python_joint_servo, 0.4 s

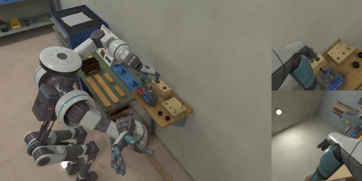R joints 77 33 61 139 -54 -59 67, 109 -775 450, 2 -99 16, -97 2 23, 119, tips 21 -14 152, 30 130 154, 6 130 154. L joints 142 8 -85 104 68 -85 79, 655 -255 189, 4 -2 -100, -95 32 -5, 89, tips 21 -2 154, 33 -111 155, 9 -113 154. Torso joints 275. Camera -142 -1095 1217, 45 57 -69, 78 -63 -1
right.servo_j([1.343, 0.573, 1.065, 2.428, -0.944, -1.034, 1.175])
right.gripper.move(0.119)
right.move_thumb(0.021, -0.014, 0.152)
right.move_index(0.030, 0.130, 0.154)
right.move_middle(0.006, 0.130, 0.154)
left.servo_j([2.473, 0.148, -1.477, 1.816, 1.183, -1.489, 1.376])
left.gripper.move(0.089)
left.move_thumb(0.021, -0.002, 0.154)
left.move_index(0.033, -0.111, 0.155)
left.move_middle(0.009, -0.113, 0.154)
torso.move(0.275)

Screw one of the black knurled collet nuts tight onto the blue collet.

right.servo_j([1.343, 0.575, 1.065, 2.428, -0.942, -1.035, 1.173])
right.move_middle(0.006, 0.130, 0.155)
left.servo_j([2.443, -0.012, -1.520, 1.705, 1.142, -1.506, 1.474])
left.gripper.move(0.064)
left.move_thumb(0.021, -0.018, 0.154)
left.move_index(0.033, -0.100, 0.155)
left.move_middle(0.009, -0.102, 0.154)
